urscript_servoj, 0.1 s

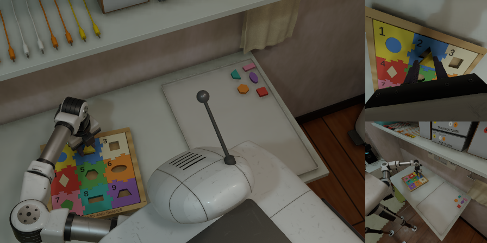R joints -56 97 92 108 85 85 -59, 722 15 57, 1 0 -100, 13 -99 0, 36. Torso joints 542. Base. Camera -118 264 1426, 45 -34 -83, -60 -80 1
servoj([-0.9729, 1.6863, 1.6085, 1.8819, 1.4771, 1.4917, -1.0327])
rq_move(172)
set_torso([0.542])
set_base([0.000, 0.000, 0.0000])

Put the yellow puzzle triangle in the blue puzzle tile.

servoj([-0.9692, 1.6827, 1.6141, 1.8753, 1.4826, 1.4883, -1.0293])
rq_move(173)
set_base([0.000, 0.000, 0.0001])
